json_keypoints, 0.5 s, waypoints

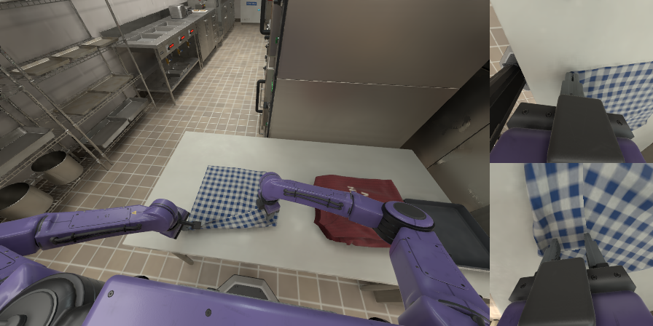R 431 -39 14, 0 0 -100, 87 50 0, 48. L 315 279 28, 18 1 -98, 96 -23 17, 2. Base. Head 8 50. Camera 125 11 691, 64 9 -76, 14 -99 0
{"right": {"points": [430.8, -39.1, 133.7, 401.5, -56.4, 13.6, 460.9, -22.5, 13.7]}, "left": {"points": [293.9, 278.4, 146.3, 325.8, 276.7, 30.2, 305.0, 281.7, 26.4]}, "base": [0.0, 0.0, 0.000], "head": [0.139, 0.871]}

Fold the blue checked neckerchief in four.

{"right": {"points": [433.1, -38.5, 131.1, 407.1, -53.7, 11.0, 460.0, -23.5, 11.2]}, "left": {"points": [293.8, 279.6, 146.0, 325.9, 277.4, 29.9, 306.8, 282.0, 26.3]}, "base": [0.1, 0.0, 0.001]}
